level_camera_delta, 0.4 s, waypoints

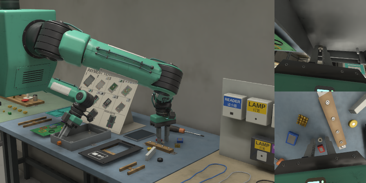R 115 618 1629, 0 100 1, -86 1 -51, 30. L -353 618 1654, -51 81 -30, 52 1 -86, 13. Base. Camera 638, 0 23 97, 100 0 0

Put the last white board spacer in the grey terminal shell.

R501510500 L500500500500500500487 B500500500
